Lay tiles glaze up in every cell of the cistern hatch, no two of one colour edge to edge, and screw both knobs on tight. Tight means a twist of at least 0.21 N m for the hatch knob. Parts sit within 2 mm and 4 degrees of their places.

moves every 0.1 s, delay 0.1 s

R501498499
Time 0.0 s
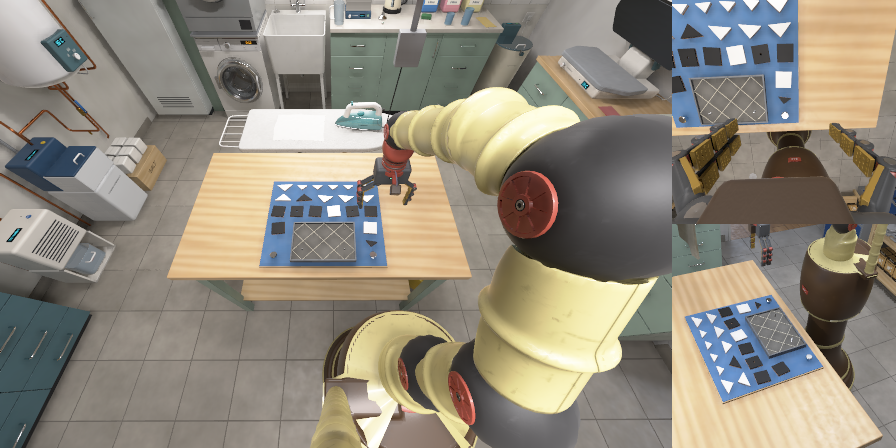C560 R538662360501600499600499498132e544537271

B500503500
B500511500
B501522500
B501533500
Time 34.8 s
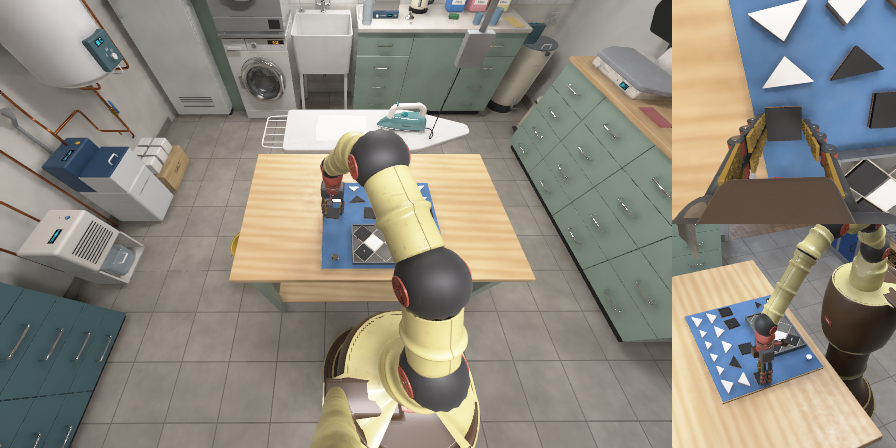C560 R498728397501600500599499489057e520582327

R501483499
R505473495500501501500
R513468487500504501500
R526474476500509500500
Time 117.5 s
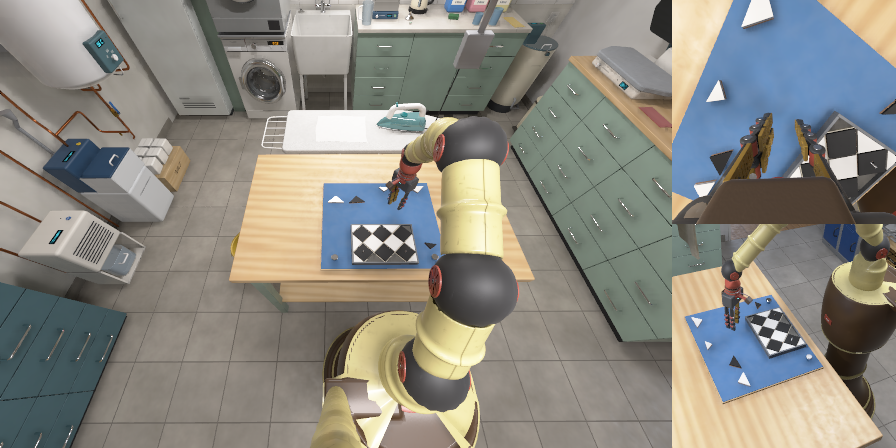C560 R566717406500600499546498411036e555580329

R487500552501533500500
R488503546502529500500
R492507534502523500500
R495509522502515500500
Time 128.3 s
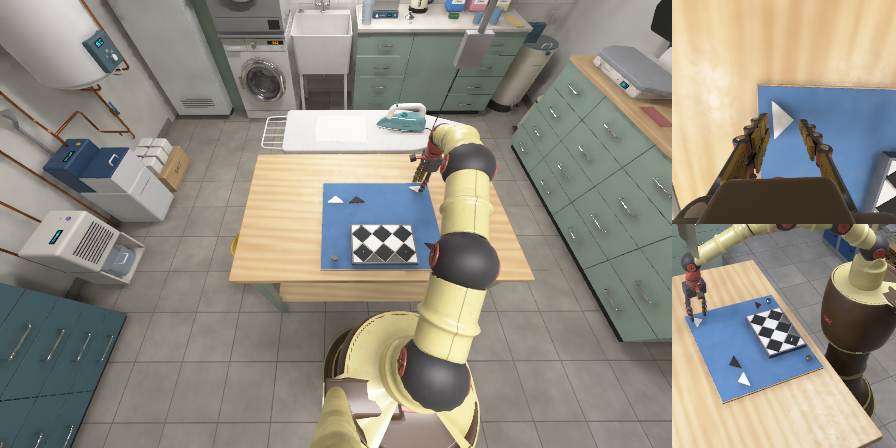C560 R600724430500600499506499400049e574605341

R499510499
R499506499
R499502498500500500486
R499499498
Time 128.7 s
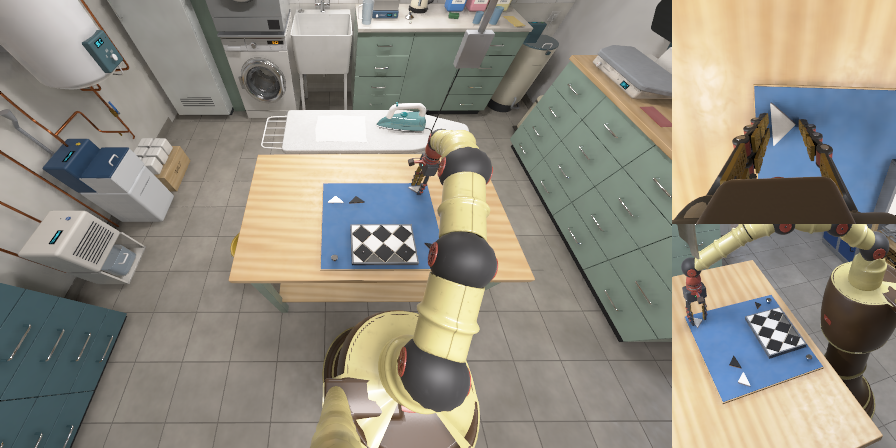C560 R600729430500600499506499400049e574607342

hold
hold
hold
R499498499
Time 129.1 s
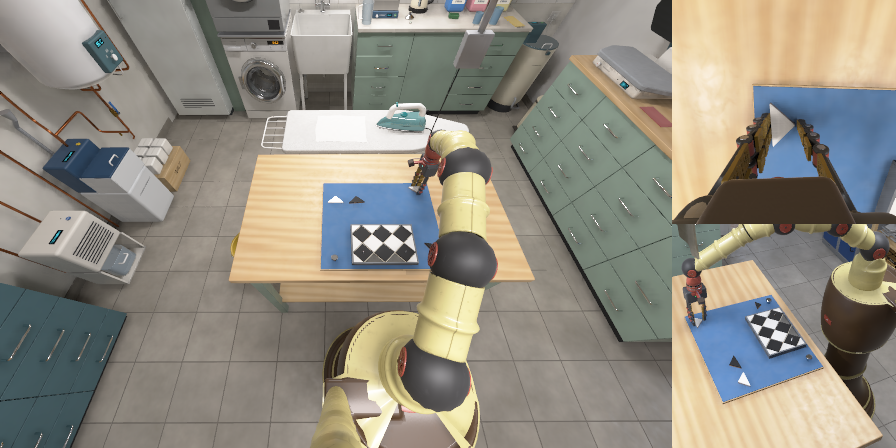C560 R600729430500600499506499400039e574607342

hold
R499498499501500500495
R499496499
R499487499
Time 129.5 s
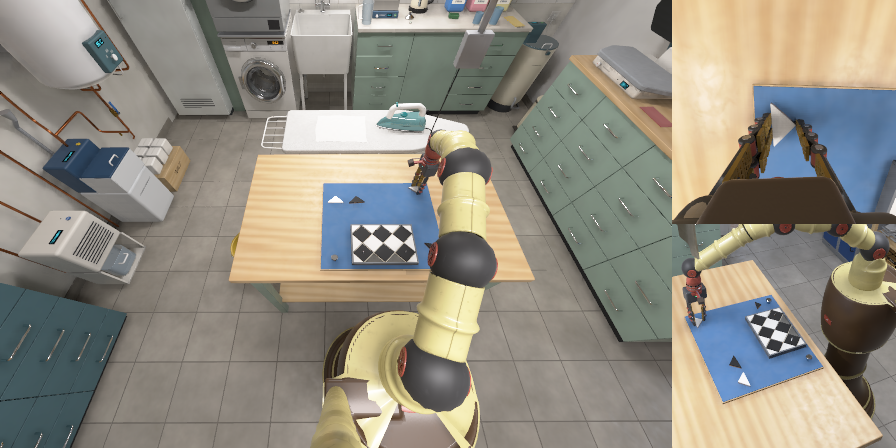C560 R600729430500600500506500400038e574606341

R499477497500499500500
R495470488500491500500
R490471477500480500500
R483480460500463500500
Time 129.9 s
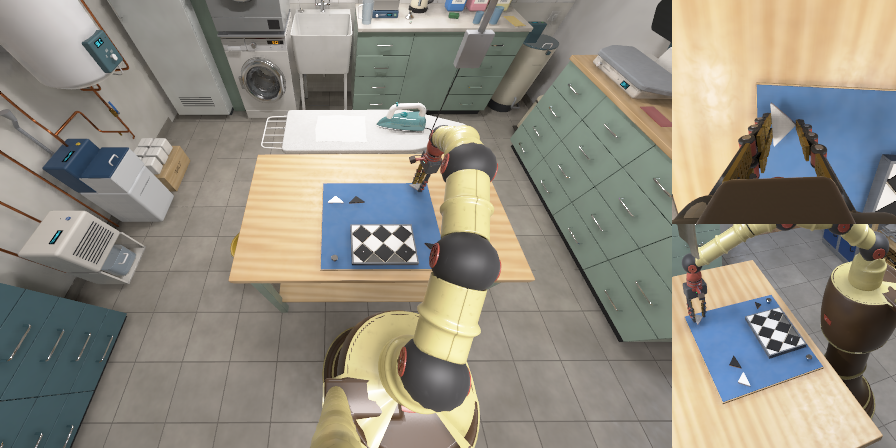C560 R599720427500600500514500401038e572596336

R477491447499450499500
R474498440499443499500
R473498440499442500500
R474499440499442500500
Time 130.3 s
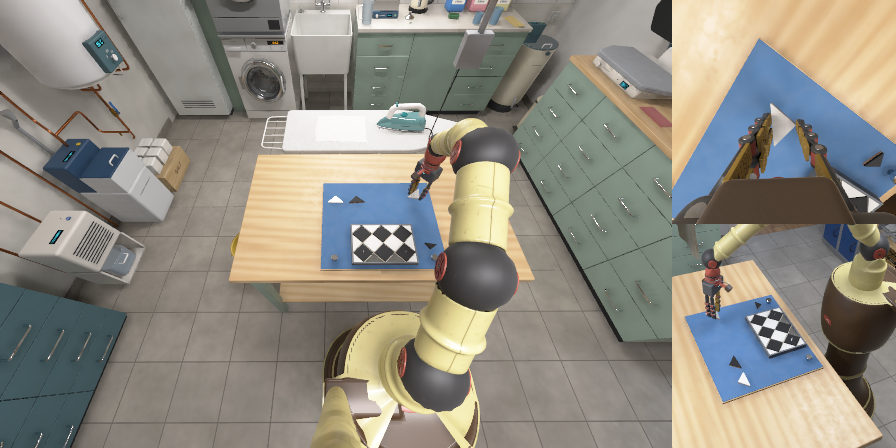C560 R590717407501600501576500435038e567578325

R474500440499442500500
R475499439499442500500
R475499439498442500500
R474499439498442500500
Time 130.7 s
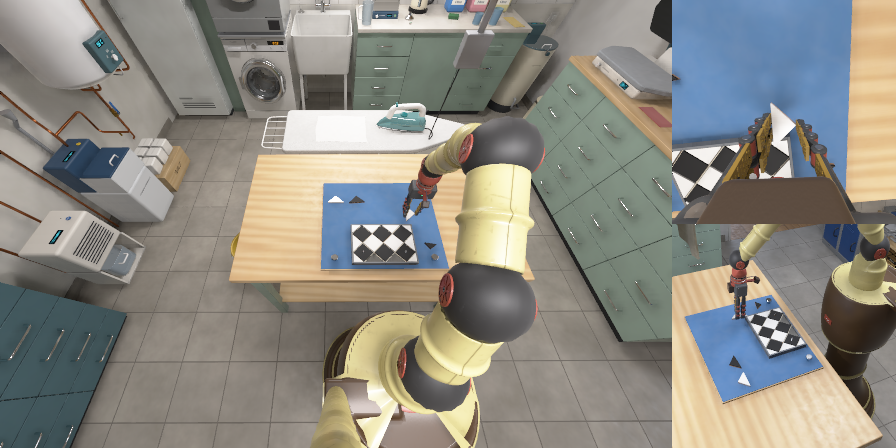C560 R579717382500600501599500512038e562566312

R474499440499442500500
R474499440499442500500
R476499441499443500500
R478502446499448500500
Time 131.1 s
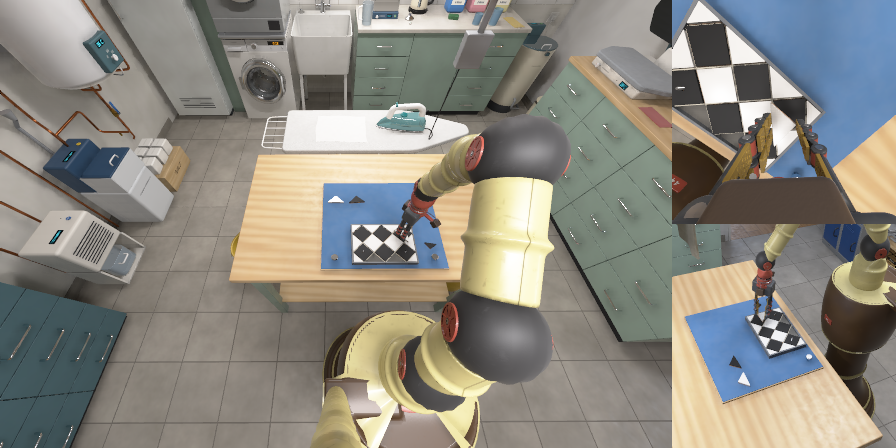C560 R568717358500600501558499582038e556558300

R481504454499456500500
R487507468499469500500
R493508482499481500500
R497505492
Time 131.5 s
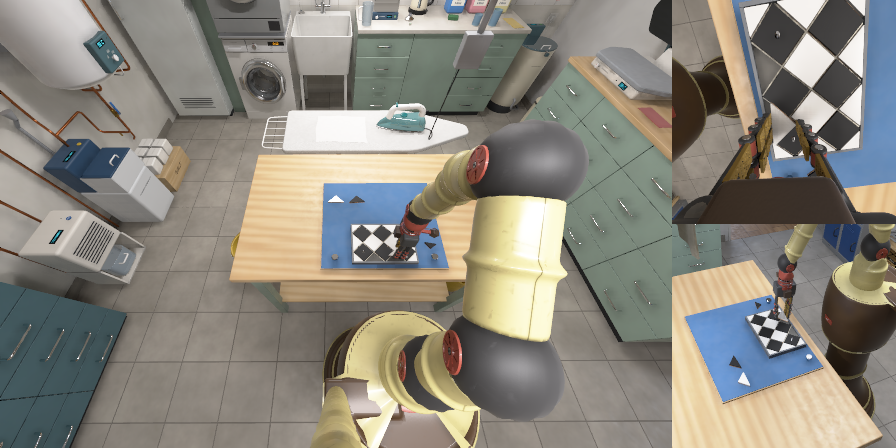C560 R561719342500600500506500600038e554556296

hold
R501498498500500500500
R501498498
hold
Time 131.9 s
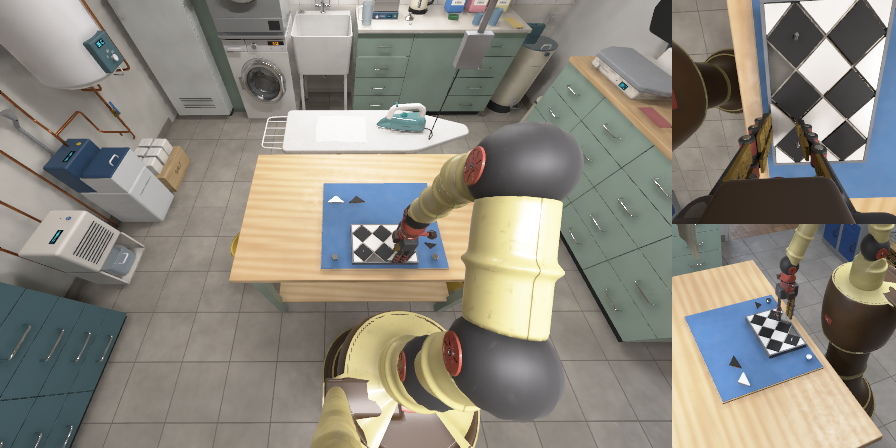C560 R560721341500600499501501600038e553556296

hold
hold
R501499500
hold
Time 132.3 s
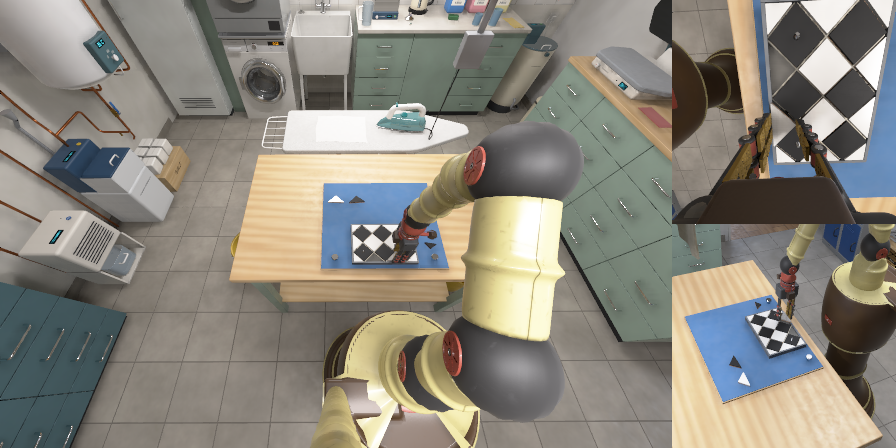C560 R560721341500600499501501600038e553557296

hold
R501498499
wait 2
R500502500
R500505501
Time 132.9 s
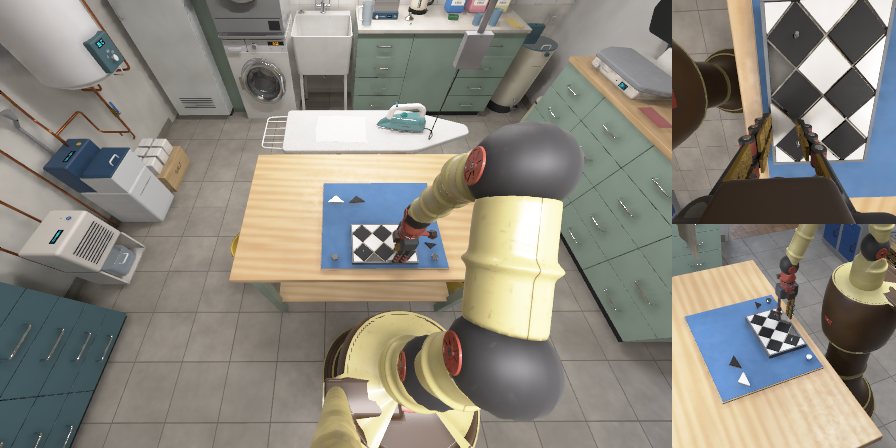C560 R560721341500600499501501600038e553557297

R500505501
R500503500
R500501498501500500500
R500499496
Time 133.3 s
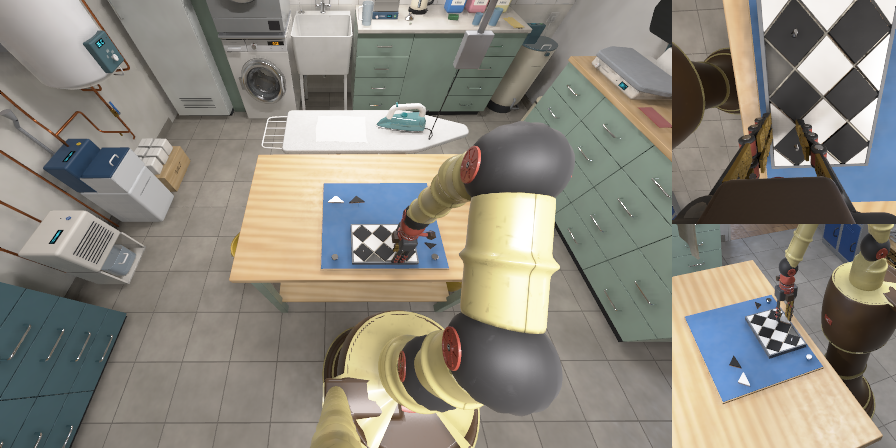C560 R560723341500600499501501600038e553558298

hold
R501499498
hold
hold
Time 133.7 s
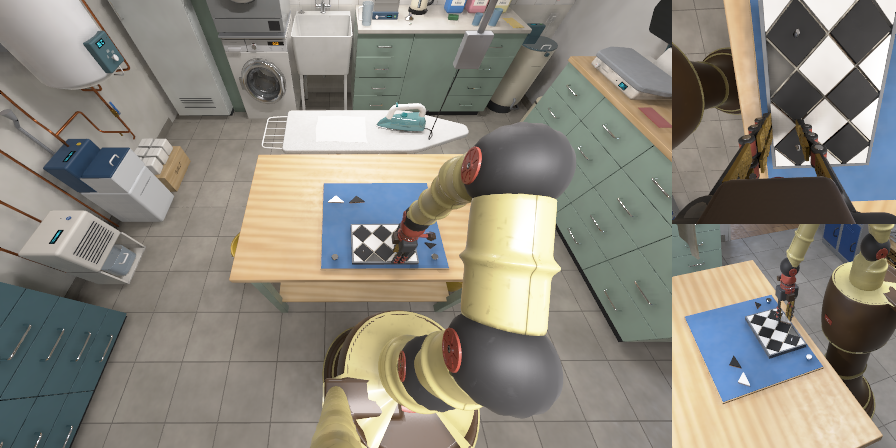C560 R560723341500600500502500600038e554558298

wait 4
R500499498
hold
hold
R500498498500500500514
R500498498500500500506
hold
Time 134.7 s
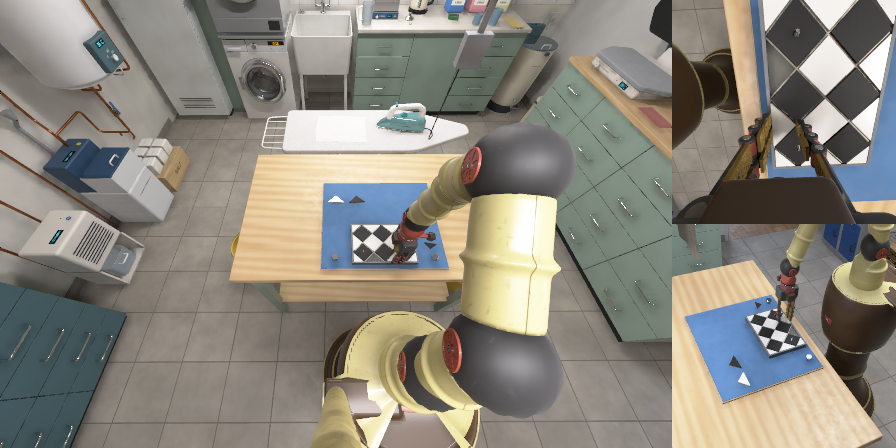C560 R560723341501600500502500600038e553558297

hold
hold
R501499499
R501495499
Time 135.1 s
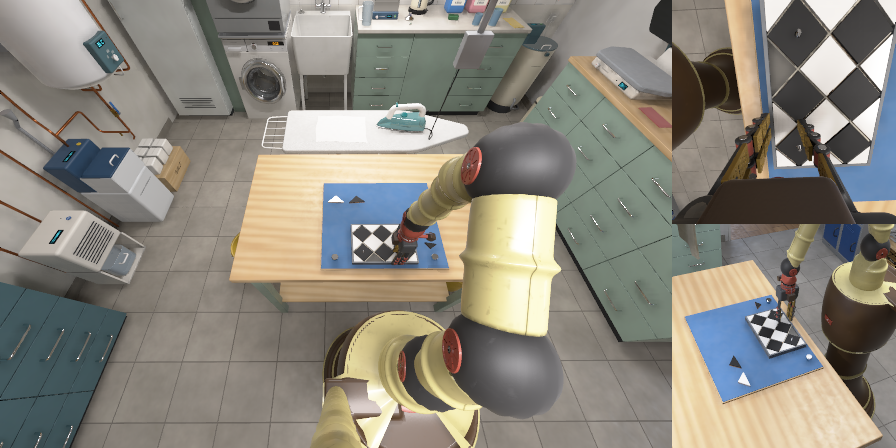C560 R560723341501600500502500600044e553558298

R501488499
R497484504500500500504
R490484512
R480489525
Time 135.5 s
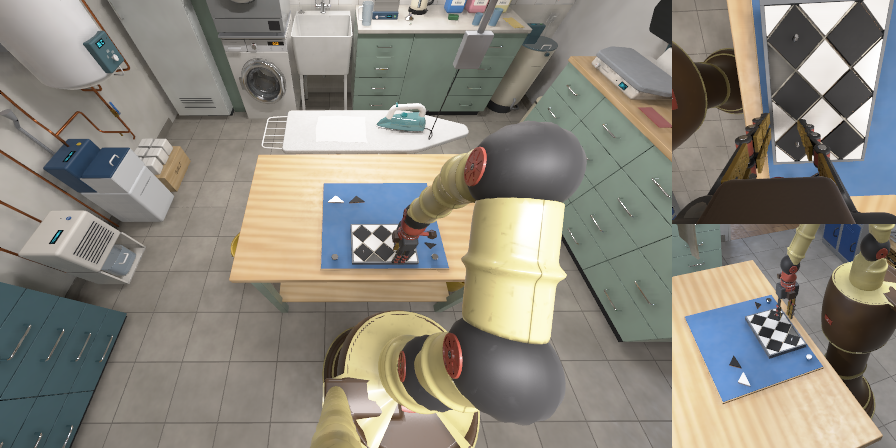C560 R558718343501600500502500600044e552556295

R470494539
R463498548
R460499549500500501500
R460498549
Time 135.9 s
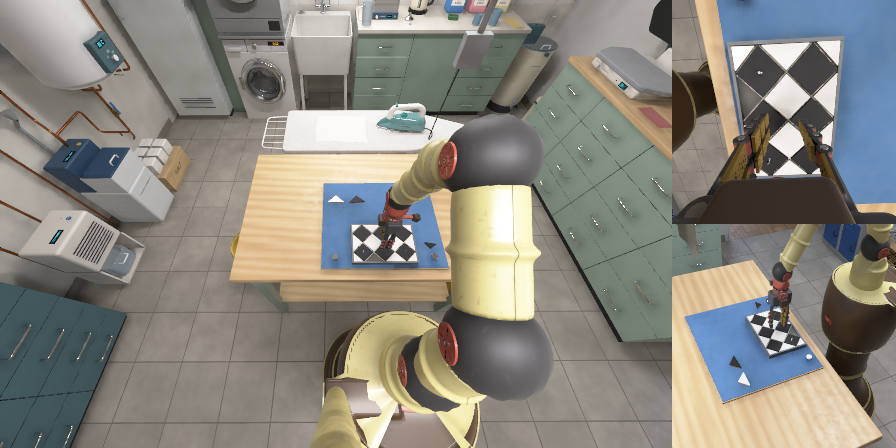C560 R545717361501600499502501600048e545560304

R461497548
R461497549
R461498549
R461498549
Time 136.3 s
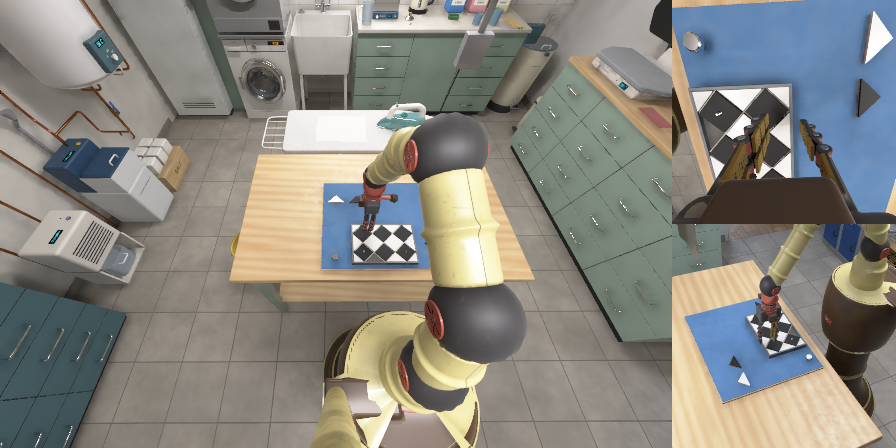C560 R529717382501600499502501600048e537567315

R461498549
R461498549
R462498549501501501500
R464500546
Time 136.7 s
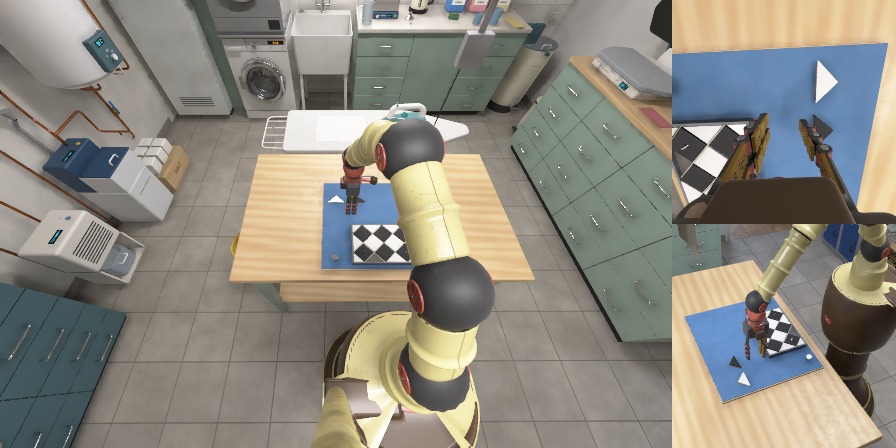C560 R513717402501600499502501600048e529577325

R468503541
R476507531
R485509520
R493508509
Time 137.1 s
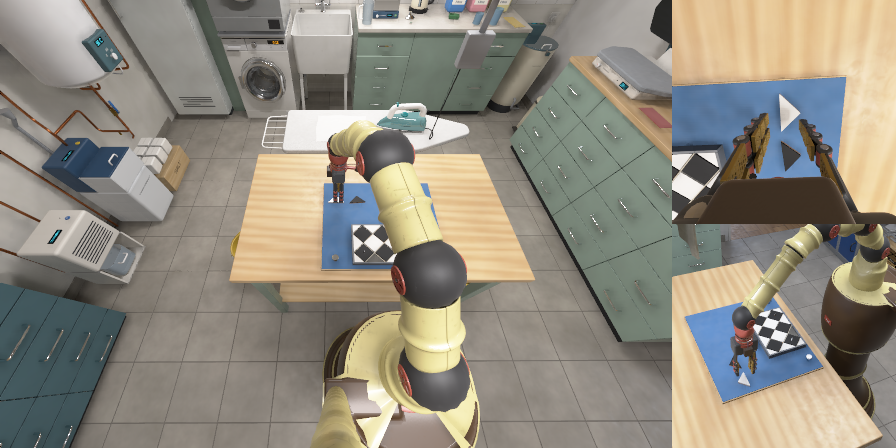C560 R503720416501600499503501600048e523589333

hold
R501499499
hold
hold
